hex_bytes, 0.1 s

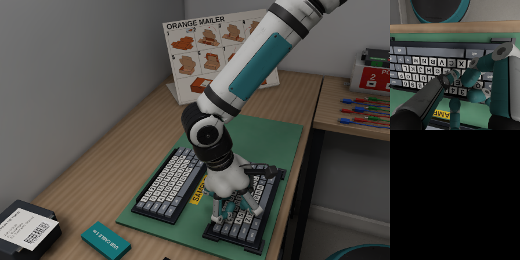R 85 581 559, 34 94 8, -91 35 -21, 20, tips 0 0 147, 26 -8 108, 16 22 108, -16 21 108, -26 -8 109. Camera 625, -2 55 83, 100 4 0

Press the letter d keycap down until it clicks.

7DF8547F1800800800DF8800800800800800800800800800800800800800800800
